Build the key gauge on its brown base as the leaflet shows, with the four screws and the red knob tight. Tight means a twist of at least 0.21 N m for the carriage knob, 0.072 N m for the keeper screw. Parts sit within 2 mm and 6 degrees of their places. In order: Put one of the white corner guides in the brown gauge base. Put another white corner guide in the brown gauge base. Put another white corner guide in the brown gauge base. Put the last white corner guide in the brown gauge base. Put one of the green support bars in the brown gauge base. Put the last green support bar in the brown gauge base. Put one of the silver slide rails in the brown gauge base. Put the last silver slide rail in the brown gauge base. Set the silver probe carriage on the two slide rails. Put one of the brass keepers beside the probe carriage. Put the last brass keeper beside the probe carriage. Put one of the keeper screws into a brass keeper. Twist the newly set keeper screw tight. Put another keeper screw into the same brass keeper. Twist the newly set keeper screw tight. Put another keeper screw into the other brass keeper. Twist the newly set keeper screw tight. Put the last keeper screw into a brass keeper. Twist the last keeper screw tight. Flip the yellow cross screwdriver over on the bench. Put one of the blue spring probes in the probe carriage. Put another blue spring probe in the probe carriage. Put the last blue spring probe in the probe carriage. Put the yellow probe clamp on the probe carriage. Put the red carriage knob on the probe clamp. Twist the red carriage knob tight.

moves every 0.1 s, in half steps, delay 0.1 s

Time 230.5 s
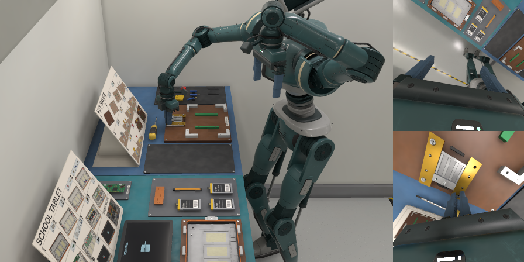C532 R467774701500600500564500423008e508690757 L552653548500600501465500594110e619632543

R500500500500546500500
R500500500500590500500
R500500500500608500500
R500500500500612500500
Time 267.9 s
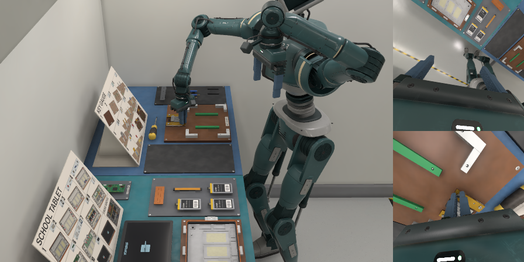C532 R485774702499600500423500436008e508678760 L552653548500600501465500594110e619632543

R500500496498610500500
R500500496498610500500e502504502
R500500496498610500500
R500500496498608500500
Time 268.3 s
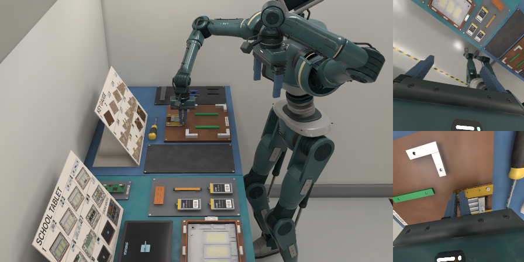C532 R485774702500600501401500511008e508680761 L552653548500600501465500594110e619632543

R500500496498610500500
R500500496498610500500e504504504
R500500496500610502500
R500500496500610502500
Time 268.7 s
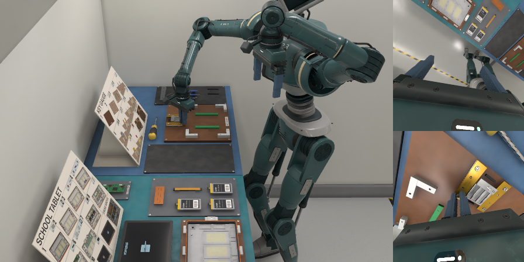C532 R485774702500600500437500578008e509681761 L552653548500600501465500594110e619632543

R500500496498610500500
R500500498498610500500e504504504
R500500498498608500500
R500500498500610500500
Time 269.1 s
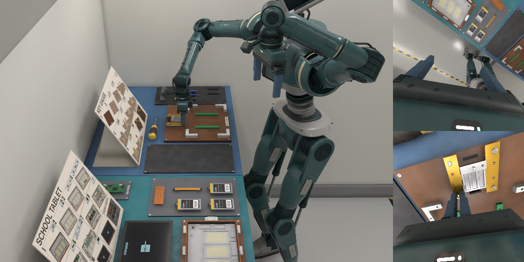C532 R485774701500600500513500599008e510683762 L552653548500600501465500594110e619632543

R500500498500608500500
R500500498500608502500e504508502
R500500498500610502500
R500500498500610500500
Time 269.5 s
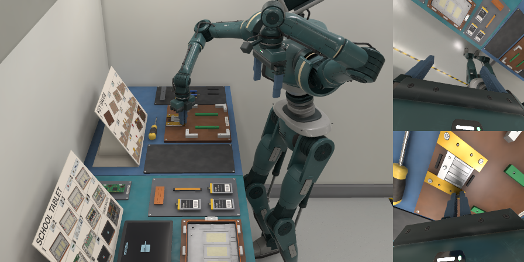C532 R485774701500600500580500560008e511685763 L552653548500600501465500594110e619632543

R500500498498600500510e502502502
R500500498498564500504
R500500500500526500500
hold
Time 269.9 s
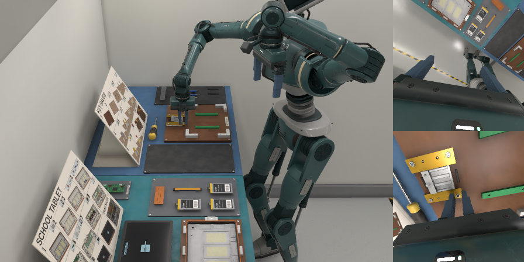C532 R485774701500600500600500498014e511686763 L552653548500600501465500594110e619632543

hold
hold
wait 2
R500498500500454500500
R500498500500408500500
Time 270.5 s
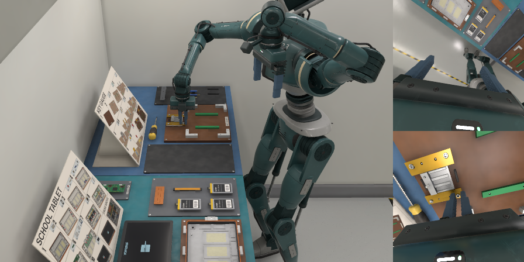C532 R485774701500600500600500496012e511686763 L552653548500600501465500594110e619632543

R500498500500390500500
R500498500500388500500
R500500500500388500500e494490495
R500500502500388500500
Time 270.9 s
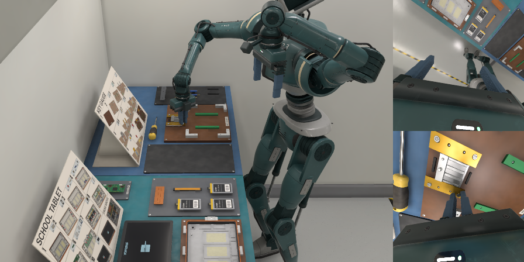C532 R485773701500600500577500563012e511685763 L552653548500600501465500594110e619632543

R498500500500386500500
R500500500500386498500e494490495
R500500500500386498500
R500500500500388500500
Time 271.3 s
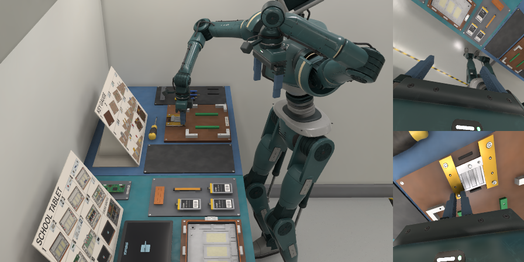C532 R485773701500600500506500600012e510683762 L552653548500600501465500594110e619632543

R500500500500388500500
R500500500500390500500e494488495
R500500500500388500500
R500500500500388500500
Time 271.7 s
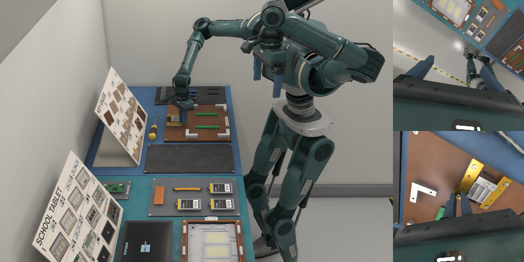C532 R485773701500600500431500573012e509681761 L552653548500600501465500594110e619632543

R500500500500386500500
R500500500500388500500e493488491
R500500500500390500500
R500500500500388500500
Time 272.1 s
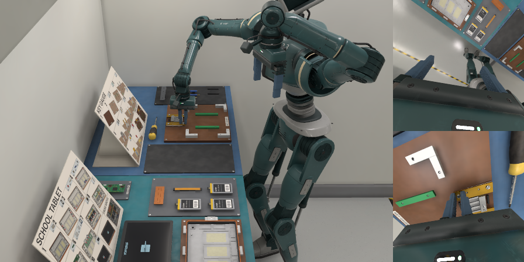C532 R485773701500600500400500499012e508679761 L552653548500600501465500594110e619632543

R500500500500388500500
R500500500500386500500
R500500500500388500500e495490493
R500500500500388500500
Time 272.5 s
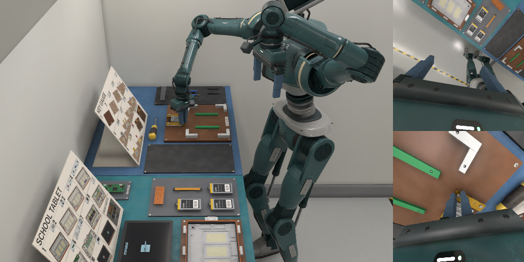C532 R485773701500600500433500426012e508678760 L552653548500600501465500594110e619632543

R500498500500388500500
R500500500500388500500e495488493
R500500500500390500500
R500500500500390500500
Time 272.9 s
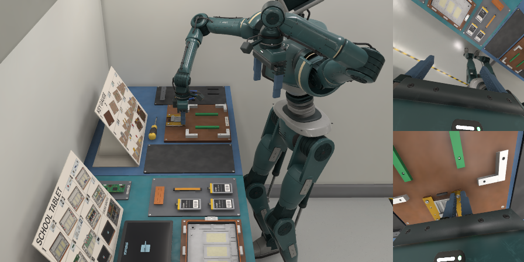C532 R485773701500600500509500400012e506676759 L552653548500600501465500594110e619632543

R500500500500388500500
R500502500500394500500
R500502500500434500500
R500500500500474500500
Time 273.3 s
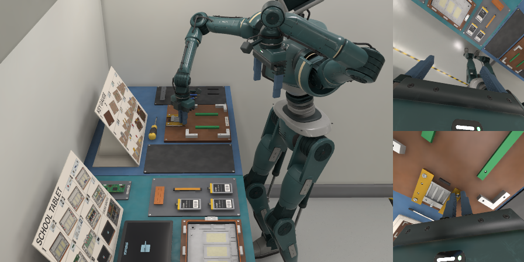C532 R485773701500600500577500436012e506675758 L552653548500600501465500594110e619632543

R500500500500496500500
R500500500500500500488
hold
hold
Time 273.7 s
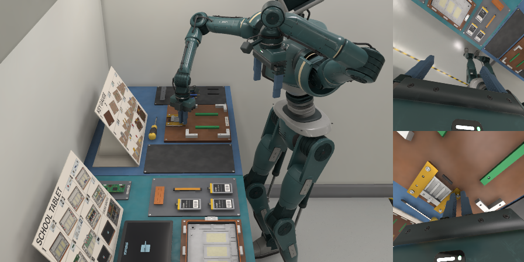C532 R485773701500600500584500446011e506675758 L552653548500600501465500594110e619632543

hold
hold
hold
R502502500500546500500e498496498
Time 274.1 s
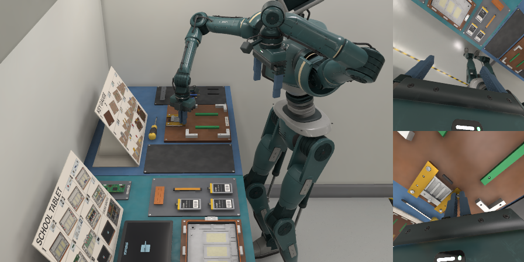C532 R485773701500600500584500446007e506675758 L552653548500600501465500594110e619632543

R502502500500590500500
R502502500500610500500
R502502498500612500500
R502502498498612500500e504508504
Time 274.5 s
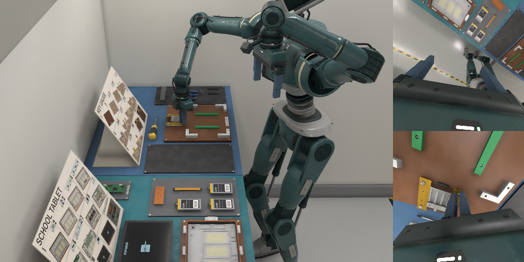C532 R484773701499600500546501411007e506675758 L552653548500600501465500594110e619632543

R502502498498614500500
R502502498498612500500
R502502498500612498500
R502502496500610498500e502506502
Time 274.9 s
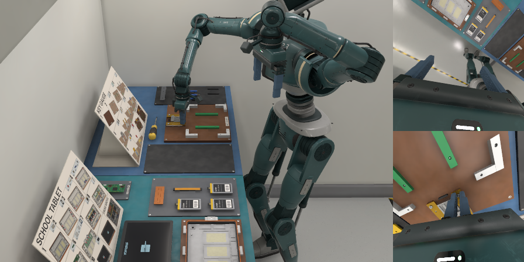C532 R484773702499600500466500406007e507677760 L552653548500600501465500594110e619632543

R502502496498612500500
R502502496498612500500
R502502496498614500500e502504502
R500502496500614500500
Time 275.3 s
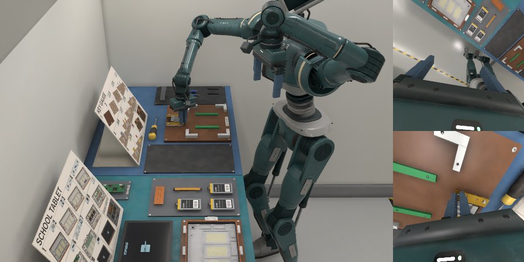C532 R485773702500600500409500460007e508679760 L552653548500600501465500594110e619632543

R500502496500614500500
R500502496498612500500
R500502496498612502500
R500502496498612502500e504504504
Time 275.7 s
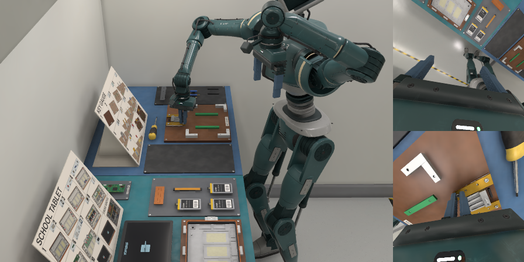C532 R485773702500600501408500540007e509680761 L552653548500600501465500594110e619632543

R500502496498614500500
R498502496498612500500
R498502496500614500500
R498502496500612500500e502510500
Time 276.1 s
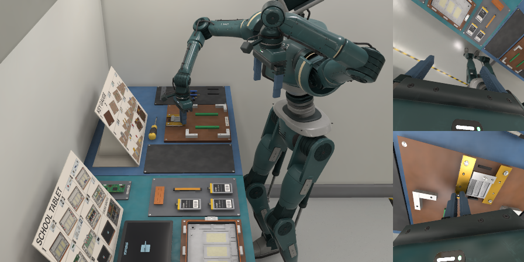C532 R485773702500600500467500594007e509682762 L552653548500600501465500594110e619632543

R498502498498612502500
R498502498498614502500
R498502498500612502500e504508502
R498502498500612500500
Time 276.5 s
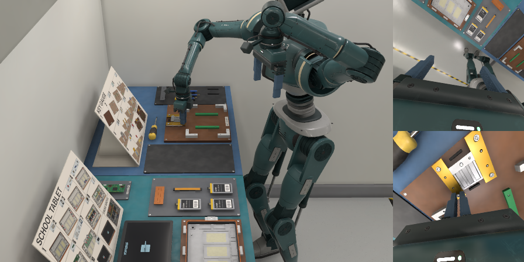C532 R485773701500600500546500589007e510684763 L553653548500600501465500594110e619632543

R498502498500612500500e502506500
R500502498500612500500
R500502500500606502510
R500502500500566500505
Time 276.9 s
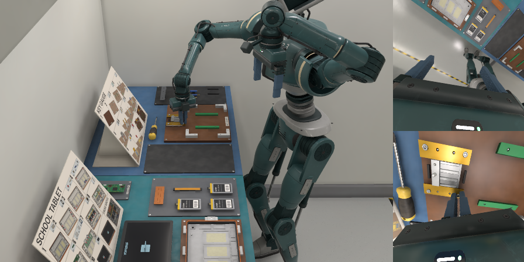C532 R485773701500600500596500526007e511686763 L552653548500600501465500594110e619631543

R500500500500526500500
hold
hold
hold
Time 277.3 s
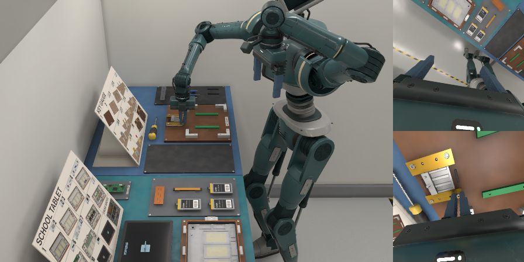C532 R485773701500600500600500496008e512687763 L552653548500600501465500594110e619632543

R500502500
hold
hold
hold
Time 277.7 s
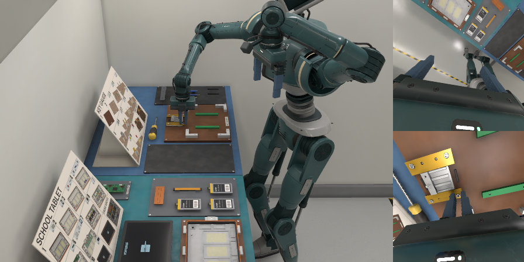C532 R485774701500600500600500497012e512687763 L552653548500600501465500594110e619632543

R500498500500454500500e496490500
R500496500500408500500
R498496500498390500500
R500500500500388500500
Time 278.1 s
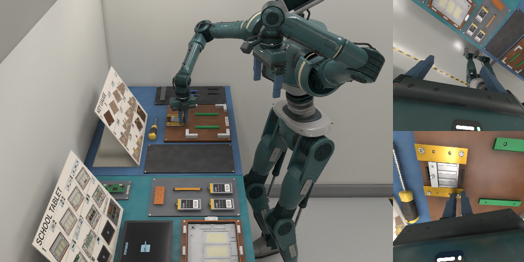C532 R485773701500600500593500538012e511685763 L552653548500600501465500594110e619632543

R500500500500388500500e494490495
R500500500500388500500
R498500500500388500500
R500500500500388498500e494490495
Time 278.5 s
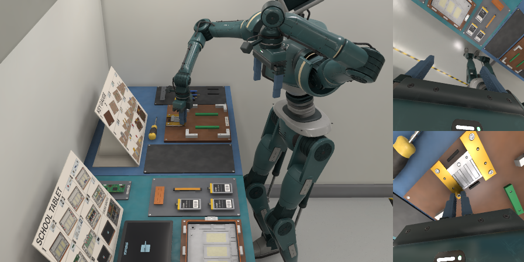C532 R485773701500600500536500593012e510684763 L552653548500600501465500594110e619632543

R500500500500386500500
R500500500500388500500
R502500500500388500500e494488495
R500500500500390500500
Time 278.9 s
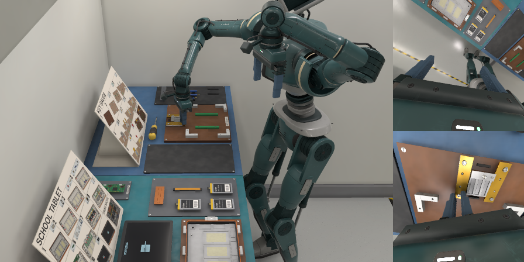C532 R485773701500600500455500590012e510682762 L552653548500600501465500594110e619632543

R500500500500388500500
R500500500500388500500
R500500500500388500500
R500500500500390500500e493488491
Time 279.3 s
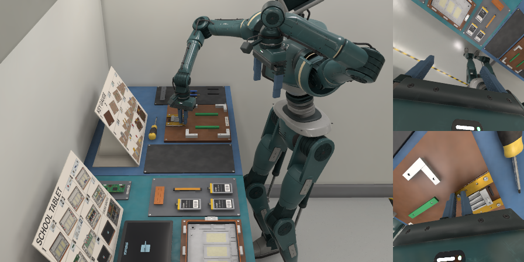C532 R485773701500600500404500529012e509680761 L552653548500600501465500594110e619632543

R500500500500388500500
R498500500500386500500
R500500500500388500500
R500500500500388500500
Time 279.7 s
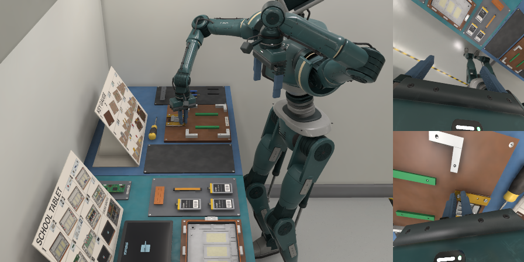C532 R485773701500600500414500449012e508678760 L552653548500600501465500594110e619632543

R500500500500390500500e495490493
R500500500500388500500
R500500500500388500500
R502500500500386500500e496492496
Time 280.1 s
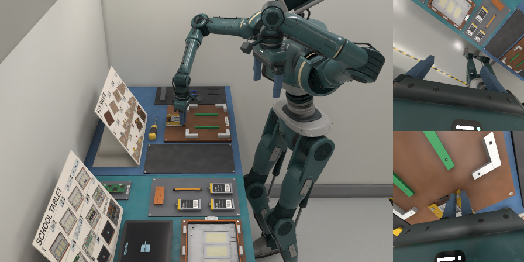C532 R485773701500600500477500403012e507677759 L552653548500600501465500594110e619632543

R500500500500386500500
R498500500500388500500
R498502500500388500500e495488493
R500502500498398500500
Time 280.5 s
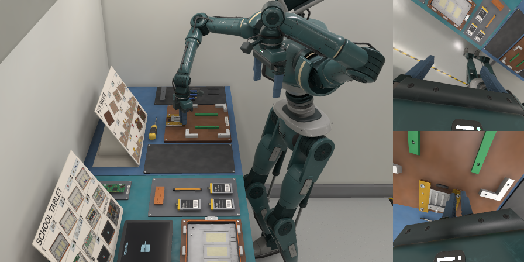C532 R485773701500600500556500417012e506676758 L552653548500600501465500594110e619631543

R500500500500432500500
R502500500500474500500
hold
R500500500500500500488
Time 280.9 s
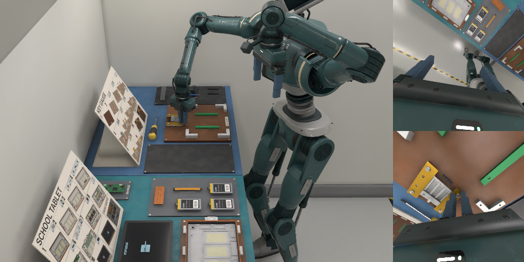C532 R485773701500600500584500446012e506674758 L552653548500600501465500594110e619632543

hold
hold
hold
hold
hold
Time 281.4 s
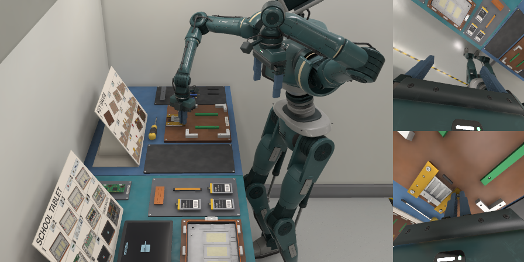C532 R485773701500600500584500446007e506674758 L552653548500600501465500594110e619632543

R502502500500546500500
R502502500500592500500
R502502498500610500500e502508502
R502502498500612500500
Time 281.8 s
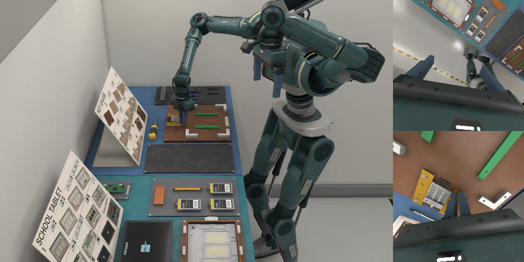C532 R484773701500600500563500422007e506675758 L552653548500600501465500594110e619632543

R502502498498614500500
R502502498498614500500e504508504
R502502498500614500500
R502502498500614500500
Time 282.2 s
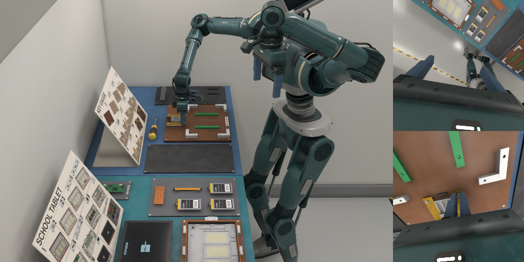C532 R484774701500600500487500401007e507677759 L552653548500600501465500594110e619632543

R502502498498612500500e504508504
R502502496498614500500
R502502496498616500500
R502502496498614500500
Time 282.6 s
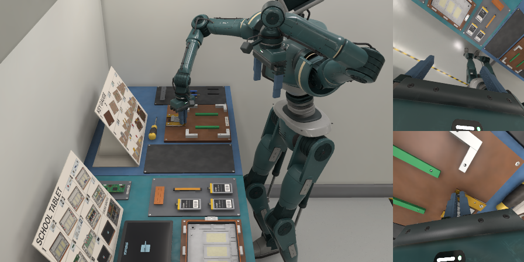C532 R485774702500600500419500442007e508678760 L552653548500600501465500594110e619632543

R500502496498612500500e502508500
R500502496498614500500
R500502496498612500500
R500502496498612500500e504506504
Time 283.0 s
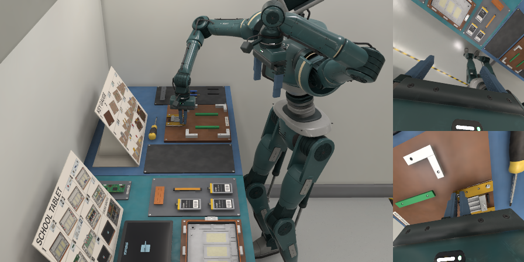C532 R485774702500600500402500521007e508680761 L552653548500600501465500594110e619632543

R500502496500614500500
R500502496500612500500
R500502496498614502500
R500502496498616502500e504508502
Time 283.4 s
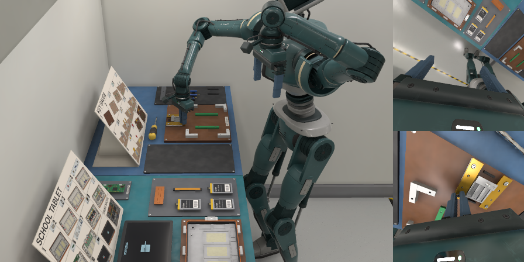C532 R485774702500600501447499585007e509682761 L552653548500600501465500594110e619632543

R498502498498612500500
R498502498498614500500
R498502498500614500500e502504502
R500502498500614500500
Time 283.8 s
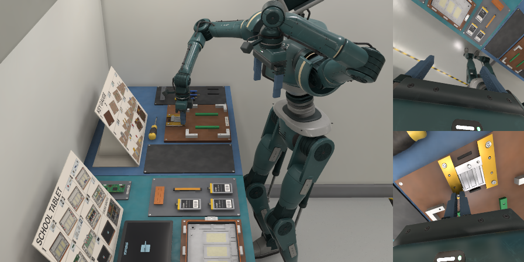C532 R485774701500600500527500596007e510684762 L553653548500600501465500594110e619632543

R500502498500612500500
R500502498500614502500
R500502498500614502500
R500502498500604500510e502502502
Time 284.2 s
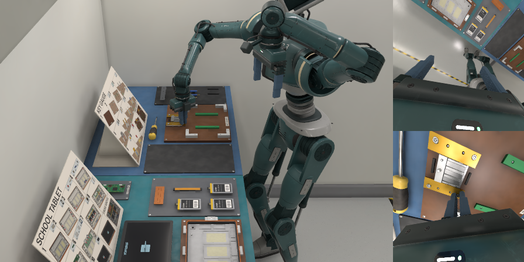C532 R485774701500600500589500545007e511685763 L552653548500600501465500594110e619632543

R500500498498568500505
R500500500498528500500
hold
hold
